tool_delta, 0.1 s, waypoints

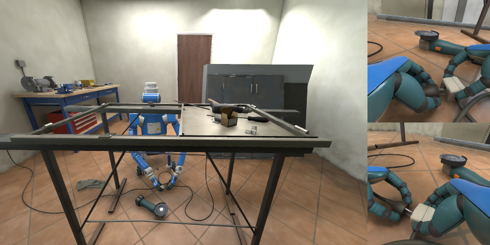R -226 1131 1121, 57 81 12, 22 0 -98, 36, tips 19 18 125, 21 68 126, 4 68 125. L -170 1135 1138, -71 69 -15, -22 0 98, 26, tips 14 -25 124, 21 -66 125, 4 -67 126. Base. Camera 1167, 0 34 94, 100 -1 0

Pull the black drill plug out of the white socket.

R495499503500501501486t500536489i499478493m500489496 L498500500500503501486t502473491i500511497m501517493 B501500500
